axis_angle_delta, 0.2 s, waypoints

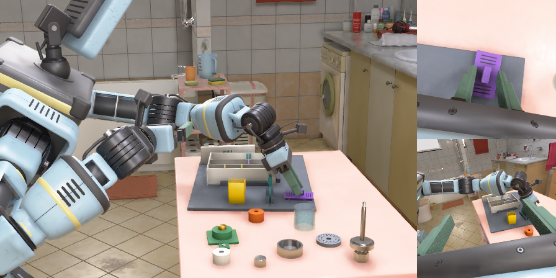R 353 -285 283, 35 93 -7, 93 -35 9, 110. L 716 -40 38, 46 -15 -87, -30 -95 0, 32. Base. Camera 286 -1466 603, 13 95 -28, 99 -15 -2

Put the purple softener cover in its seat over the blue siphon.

left position: 0.0 0.0 -0.3
base: 0.0 0.0 0.0
